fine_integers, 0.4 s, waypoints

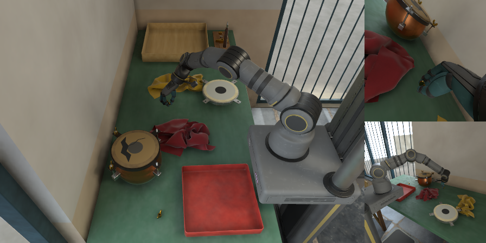R 494 -316 92, -1 1 -100, 90 44 0, 4, tips 12 30 104, 18 45 105, 3 49 106. Base. Camera 418 604 945, 1 -69 -73, -100 -1 0
49421,-31587,9179,-16612,-26548,-44,425,1244,3002,10445,1809,4495,10492,314,4879,10611,0,0,0

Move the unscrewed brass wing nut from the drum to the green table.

49082,-33878,2138,-17724,-25956,-56,0,1188,4108,10091,1713,4128,10349,410,4191,10265,12,-1,0
